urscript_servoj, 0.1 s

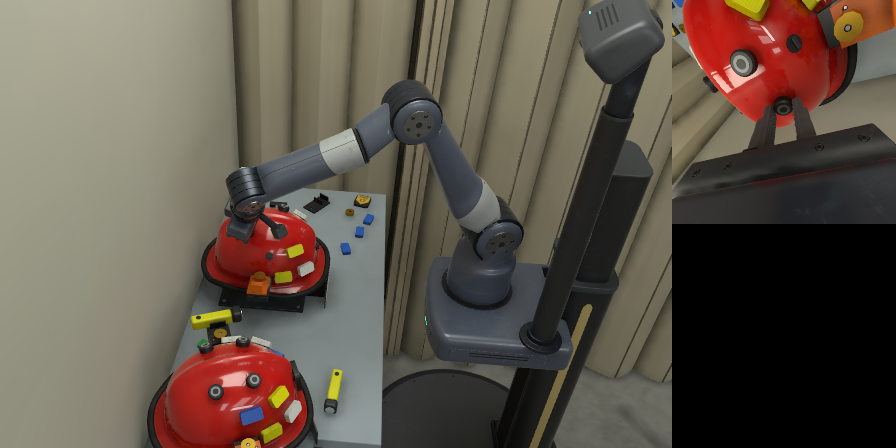R joints -16 41 69 -33 74 40, 589 27 211, 12 -52 -85, 27 84 -47, 25. Torso joints 495. Base. Camera 362 1166 1125, 2 -79 -61, -100 -7 5
servoj([-0.2724, 0.7166, 1.2048, -0.5810, 1.2989, 0.6972])
rq_move(198)
set_torso([0.495])
set_base([0.000, 0.000, 0.0000])

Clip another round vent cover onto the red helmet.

servoj([-0.2609, 0.7248, 1.2291, -0.5837, 1.2714, 0.7037])
rq_move(255)
